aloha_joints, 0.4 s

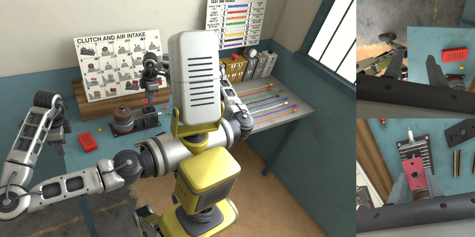R joints 96 18 -86 82 -85 97 -22, 480 -50 918, 0 0 -100, -100 7 0, 33. L joints 112 90 -83 125 -73 113 -67, 285 375 977, 0 0 -100, 97 -26 0, 42. Torso joints 304. Base. Camera -381 362 1696, 60 -42 -68, -49 -87 10
[1.947, 1.578, -1.449, 2.173, -1.277, 1.977, -1.173, 0.39, 1.678, 0.322, -1.495, 1.428, -1.487, 1.697, -0.388, 0.30, 0.304, 0.000, 0.000, 0.000]

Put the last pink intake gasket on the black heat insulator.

[1.946, 1.578, -1.449, 2.173, -1.277, 1.977, -1.173, 0.39, 1.665, 0.321, -1.501, 1.435, -1.496, 1.685, -0.383, 0.00, 0.304, 0.000, 0.000, 0.000]
